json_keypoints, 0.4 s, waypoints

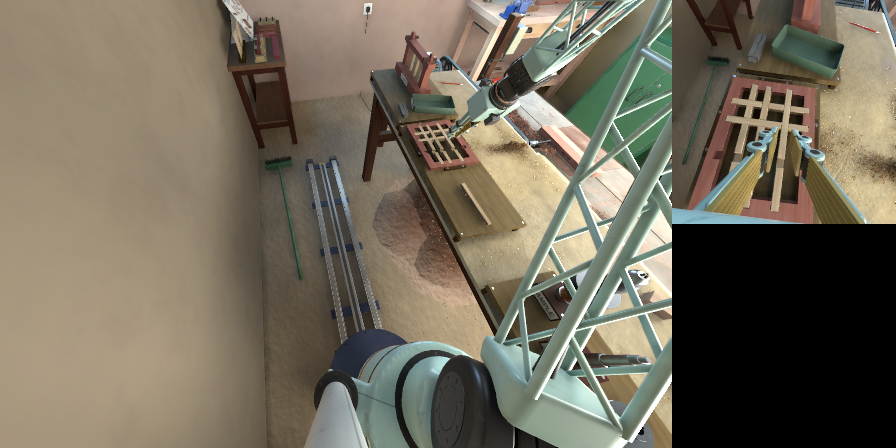R 984 -1 69, 40 22 -89, 48 -88 0, 24. Base. Camera 44 231 688, 49 16 -86, 31 -95 0
{"arm": {"points": [936.2, -26.8, 176.0, 973.1, 18.6, 68.9, 994.6, -20.3, 69.0]}, "base": [0.0, 0.0, 0.000]}

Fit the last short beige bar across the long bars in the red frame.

{"arm": {"points": [796.8, -76.3, 196.3, 832.6, -30.3, 89.0, 854.6, -69.2, 89.0]}, "base": [-0.1, -0.1, 0.000]}
